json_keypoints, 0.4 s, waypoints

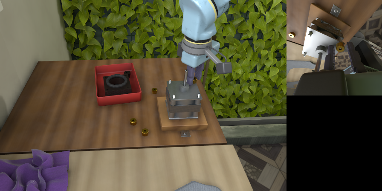R 461 -283 105, 0 0 -100, -76 -65 0, 27. Camera 618 214 463, -5 -77 -63, -100 6 1
{"arm": {"points": [461.2, -282.2, 225.4, 478.8, -267.4, 105.4, 443.5, -297.8, 105.5]}}

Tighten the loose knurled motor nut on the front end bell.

{"arm": {"points": [451.6, -279.5, 225.8, 448.9, -255.8, 106.0, 453.5, -302.1, 105.7]}}
